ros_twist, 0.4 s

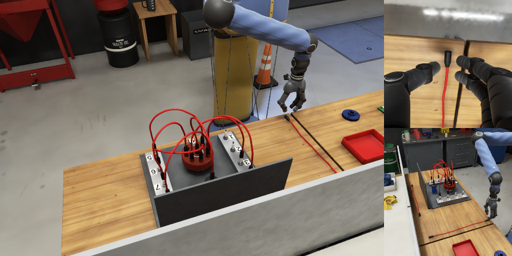R 642 -50 76, 0 0 -100, -1 100 0, 26, tips 0 -25 176, 15 24 178, -15 24 178. Base. Camera 1610 -837 1003, -72 19 -67, 30 95 -4

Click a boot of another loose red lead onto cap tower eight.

twist: {linear: {x: 0.003, y: -0.001, z: -0.039}, angular: {x: 0.00, y: 0.00, z: 0.00}}
gripper: {position: 0.027}
thumb: {thumb_x: 0.000, thumb_y: 0.000, thumb_z: 0.000}
index: {index_x: 0.000, index_y: 0.000, index_z: 0.000}
middle: {middle_x: 0.000, middle_y: 0.000, middle_z: 0.000}
cmd_vel: {linear: {x: 0.000, y: 0.000}, angular: {z: 0.000}}
